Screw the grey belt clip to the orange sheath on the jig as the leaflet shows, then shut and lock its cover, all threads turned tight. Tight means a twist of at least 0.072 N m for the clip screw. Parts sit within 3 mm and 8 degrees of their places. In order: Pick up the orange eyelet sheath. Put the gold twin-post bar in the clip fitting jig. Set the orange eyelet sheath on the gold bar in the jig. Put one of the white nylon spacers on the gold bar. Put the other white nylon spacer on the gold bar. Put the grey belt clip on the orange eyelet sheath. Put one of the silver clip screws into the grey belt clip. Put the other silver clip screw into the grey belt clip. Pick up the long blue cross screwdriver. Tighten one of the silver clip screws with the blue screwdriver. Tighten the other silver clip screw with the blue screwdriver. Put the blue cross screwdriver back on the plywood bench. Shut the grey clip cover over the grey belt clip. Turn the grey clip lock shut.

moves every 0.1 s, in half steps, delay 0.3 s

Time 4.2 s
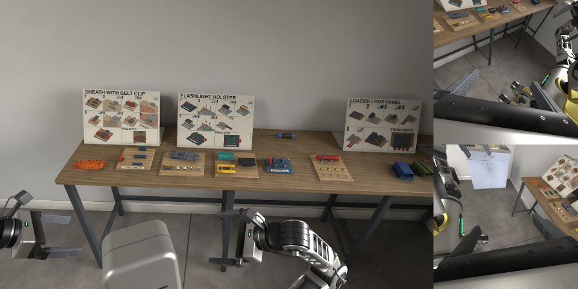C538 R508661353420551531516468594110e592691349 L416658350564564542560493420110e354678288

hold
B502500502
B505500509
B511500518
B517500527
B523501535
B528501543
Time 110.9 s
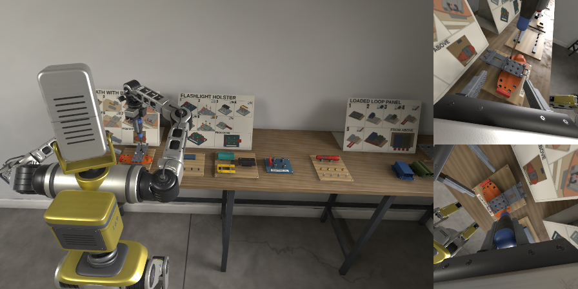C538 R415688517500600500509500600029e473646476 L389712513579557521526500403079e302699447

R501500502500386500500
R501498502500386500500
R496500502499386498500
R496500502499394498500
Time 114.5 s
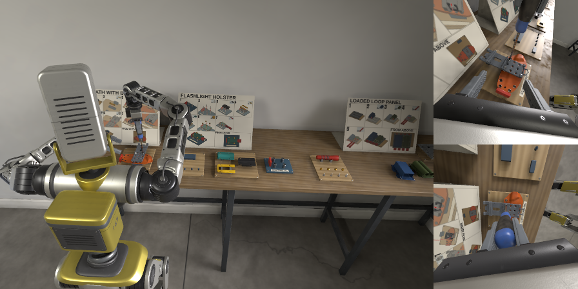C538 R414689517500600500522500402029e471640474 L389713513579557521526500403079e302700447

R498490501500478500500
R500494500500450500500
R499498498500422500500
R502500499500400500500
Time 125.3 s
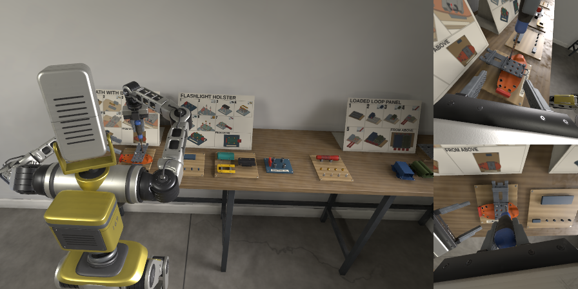C538 R414690517500600500600500500029e472645475 L389713513579557521526500403079e302699447

R501504502499616503500
R498504501501616502500e498486496
R500504500501612502500
R496504502500592500500
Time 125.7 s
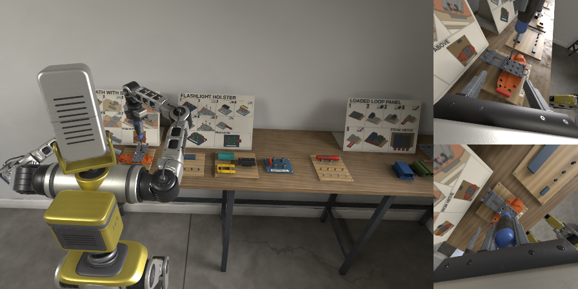C538 R414690517501600501574500433029e472644475 L389713513579557521526500403079e302699447

R500502504498570501500
R500496500501540502500
R500490500501512502500
R498488501500478500500
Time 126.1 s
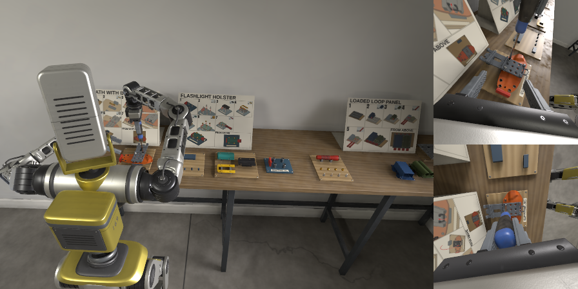C538 R414690517501600500501500400029e471641474 L389713513579557521526500403079e302700447

R497494499500450500500
R500500500500420500500
R502500499500398500500
R501500497500388500500
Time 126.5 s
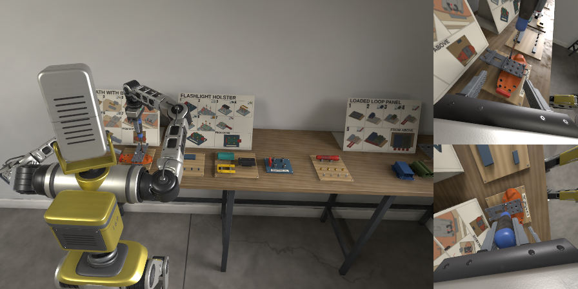C538 R414688518500600500496500400029e471640474 L389713513579557521526500403079e302700447

R499500498500388500500
R500500500500388500500
R500500500500386500500
R502500499500386500500
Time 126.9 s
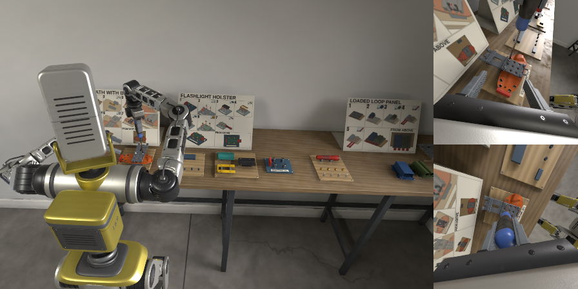C538 R414688517500600500568500427029e472643475 L389713513579557521526500403079e302699447

R502500499500386500500
R500500500500386500500
R500500500500386500500
R500498500500386500500
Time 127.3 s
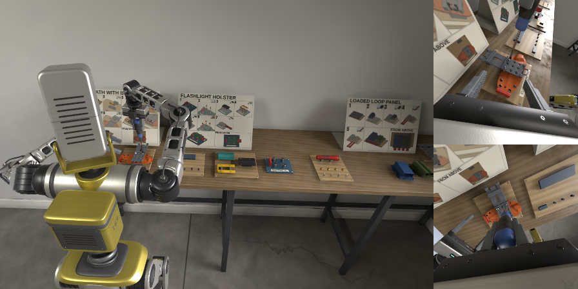C538 R414688517500600500600500501029e472645475 L389713513579557521526500403079e302699447

R502498499500386500500
R502500499500386500500
R502500499500386500500
R500500500500386500500
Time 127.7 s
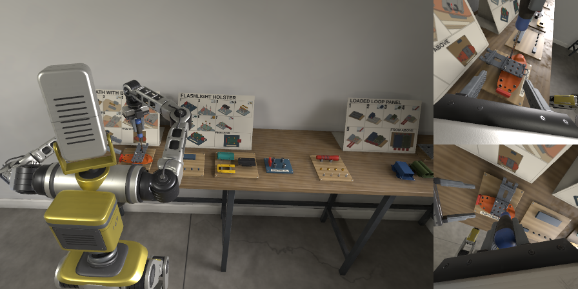C538 R414688517500600500566500575029e472647476 L389713513579557521526500403079e302700447

R501500502500386500500
R501500502500386500500
R500500500500386500500
R500500500500386500500
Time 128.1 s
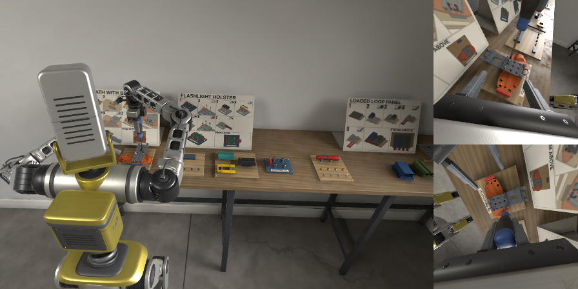C538 R415688517500600500499500600029e472648476 L389713513579557521526500403079e302700447

R501500502500386500500
R501498502500386500500
R500500500500394500500
R500504500500432500500
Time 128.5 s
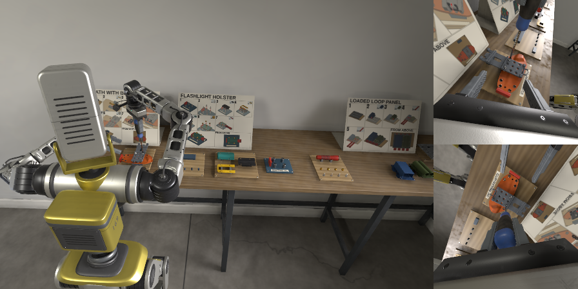C538 R415688517500600500425500566029e472650476 L389713513579557521526500403079e302700447

R500508500500474500500
R500510500
R500510500
hold
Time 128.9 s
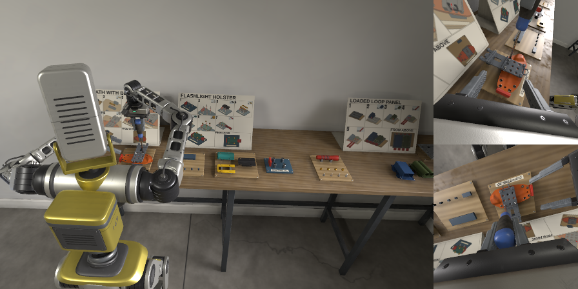C538 R415689518500600500400500501029e472651477 L389713513579557521526500403079e302700447

R498506501499500498500
hold
hold
R500506500500546500500
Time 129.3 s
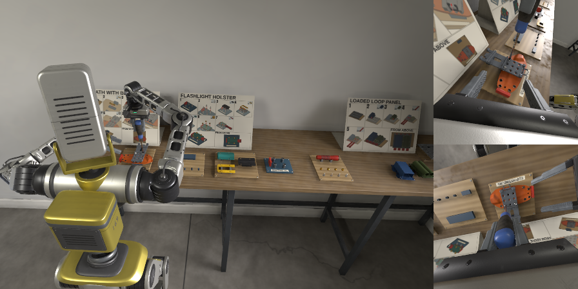C538 R415690517500600500400500500029e472651477 L389713513579557521526500403079e302699447

R500506500500594500500
R500506500500614500500
R500506500500616500500
R504506498501616502500e508492499
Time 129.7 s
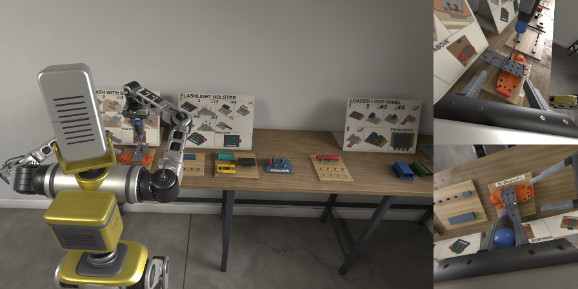C538 R414690517500600500402500521029e472651477 L389713513579557521526500403079e302700447

R503506497501616502500
R499506498500616500500
R498506501497616499500
R500506500498616501500
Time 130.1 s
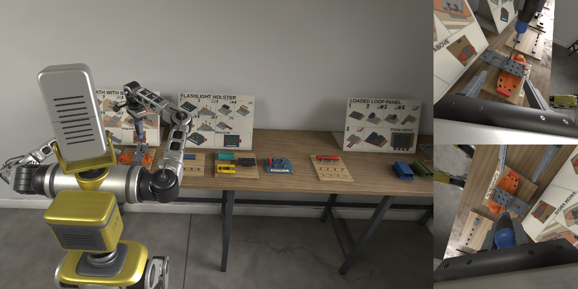C538 R415690517500600501450499587029e473649476 L389713513579557521526500403079e302699447

R499506498500616500500
R499506498500616500500
R497506499500616500500
R498504501498616501500
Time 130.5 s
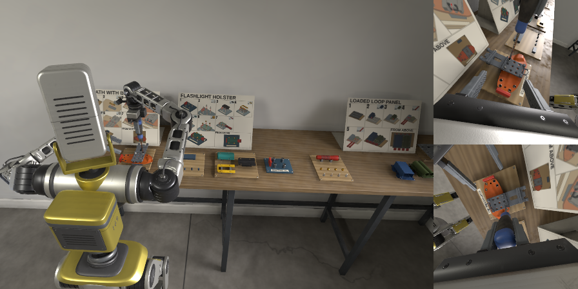C538 R415690517500600500531500595029e473648476 L389713513579557521526500403079e302699447

R498504501498616501500
R497504499500616500500
R497504499500616500500
R496504502500616500500
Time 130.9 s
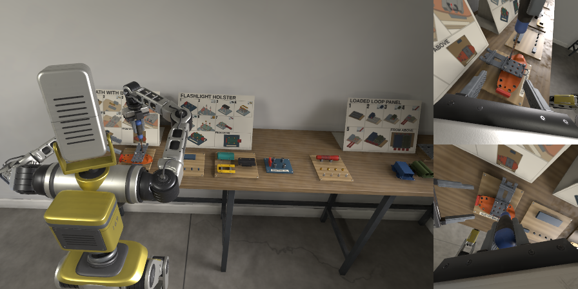C538 R414690517500600500591500541029e472647476 L389713513579557521526500403079e302699447

R501504502499616503500e499488498
R500504500501616502500
R500504500501616502500
R496504502500616500500
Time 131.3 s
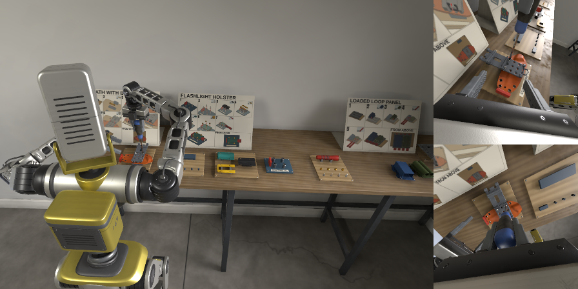C538 R414690517501600500595499469029e472646475 L389713513579557521526500403079e302699447

R496504502500612500500
R498504501500594500500
R500504500501570502500
R502496504499538503500
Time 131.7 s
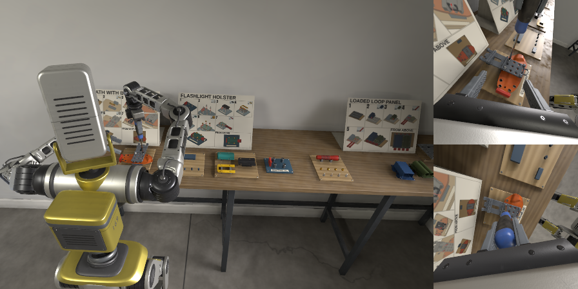C538 R414690517500600500541500409029e472643475 L389713513579557521526500403079e302700447

R501490502499510503500
R498490501500480500500
R499494498502452499500
R499498498500420500500
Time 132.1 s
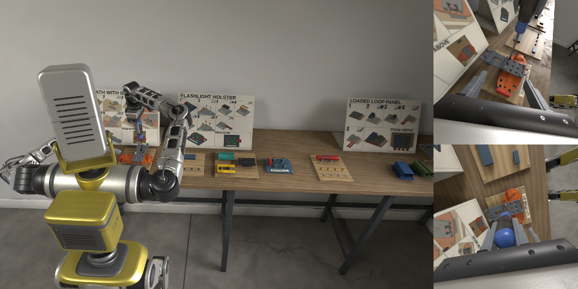C538 R414690517500600500491500400029e471642474 L389713513579557521526500403079e302700447

R502500499500398500500
R500500500500388500500
R499500498500386500500
R499500498500386500500
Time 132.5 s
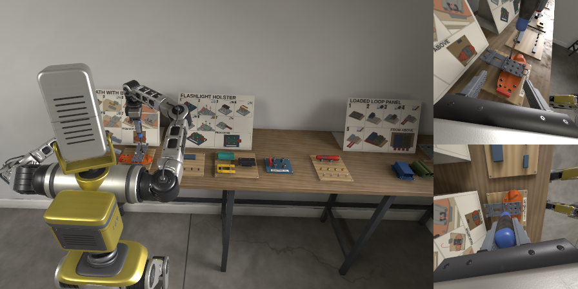C538 R414689517500600500524500403029e471642474 L389713513579557521526500403079e302699447

R502500499500386500500
R502500499500388500500
R500500500500388500500
R499500498502386499500
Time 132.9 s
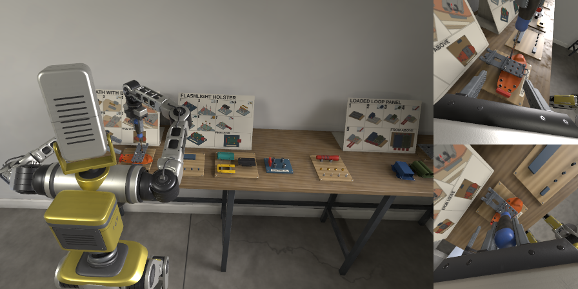C538 R414689517500600500588500452029e472644475 L389713513579557521526500403079e302699447

R500498500500386500500
R502500499500386500500
R502500499500386500500
R502500499500386500500
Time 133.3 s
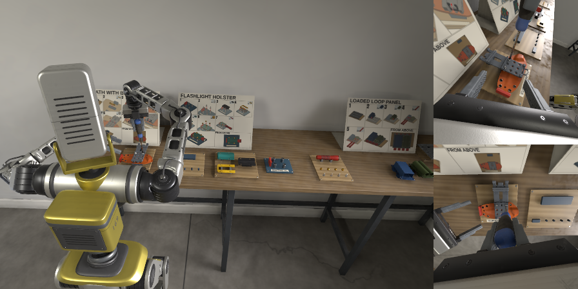C538 R414689517500600500591500542029e472647476 L389713513579557521526500403079e302699447

R503498501500386500500
R501500502500386500500
R501500502500386500500
R500500500500386500500
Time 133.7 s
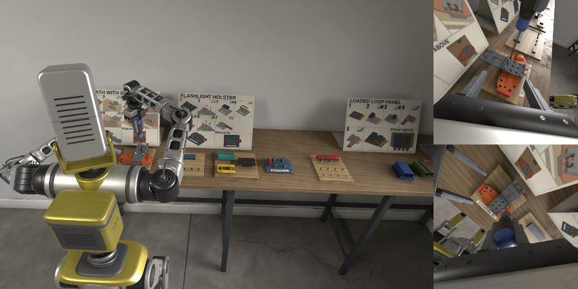C538 R414689517500600500540500592029e472648476 L389713513579557521526500403079e302699447

R500500500500386500500
R501500502500386500500
R497500503499386498500
R496498502499386498500
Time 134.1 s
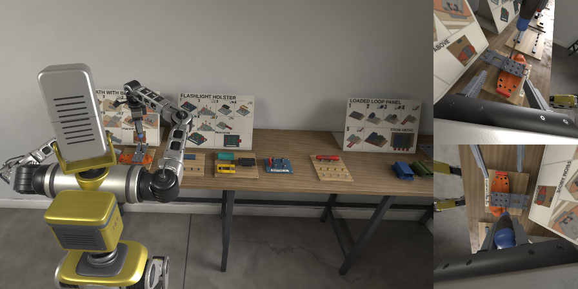C538 R415689517500600500458500591029e472649476 L389713513579557521526500403079e302699447

R500500500500394500500
R504504500501432502500
R501508502500474500500
R496510502
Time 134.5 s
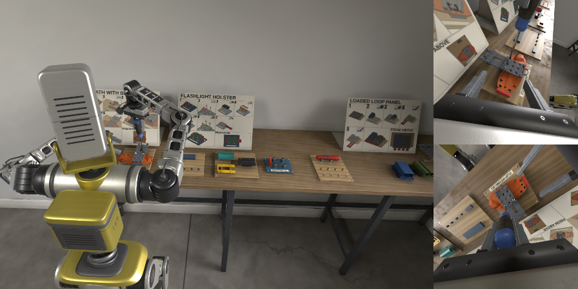C538 R414688518500600500402500521029e471651477 L389713513579557521526500403079e302699447

R497510499
hold
hold
hold
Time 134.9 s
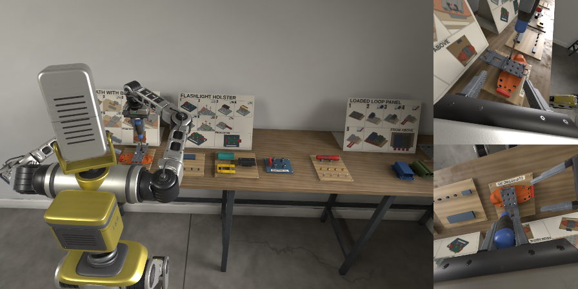C538 R414690518501600500400501500029e471651477 L389713513579557521526500403079e302699447

R500506500500500500500
R500506500500508500500
R500506500500546500500
R500506500500588500500
R500506500500610500500
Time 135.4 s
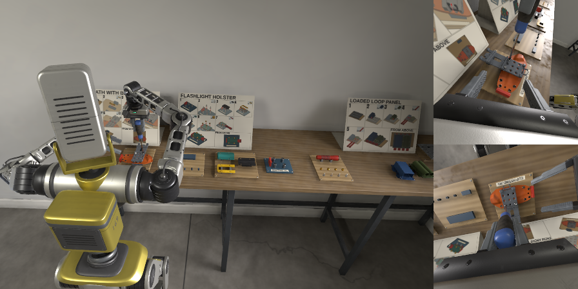C538 R414690518500600500400500500029e472651477 L389713513579557521526500403079e302699447

R500506500500616500500
R500506500500616500500
R500506500500616500500e507490495
R503506497501616502500
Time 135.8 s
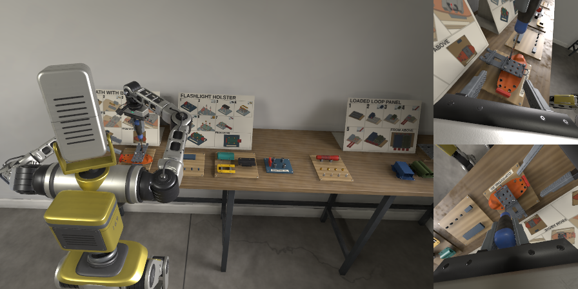C538 R414690517500600500419500559029e472651477 L389713513579557521526500403079e302700447

R499506498500616500500
R499506498500616500500
R499506498500616500500
R497506499500616500500
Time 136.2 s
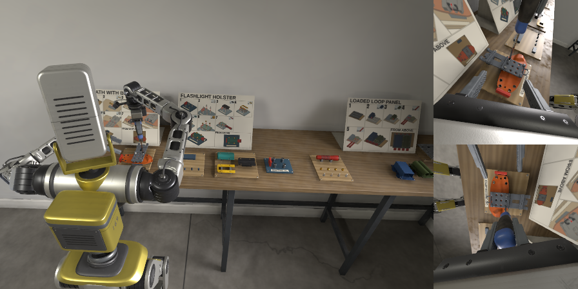C538 R415690517500600501490499599029e472649476 L389713513579557521526500403079e302700447

R498506501498616501500
R498506501498616501500
R499506498501616502500
R497506499500616500500
